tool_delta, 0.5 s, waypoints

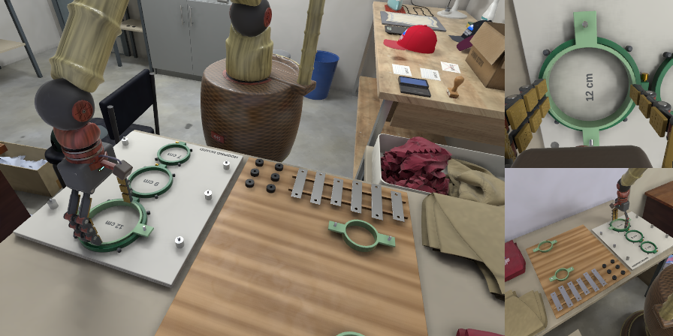R -294 516 430, 0 100 0, 30 0 95, 112. Base. Camera 559, 3 64 77, 100 -4 0

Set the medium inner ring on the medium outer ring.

R500501494500500500491 B500500500
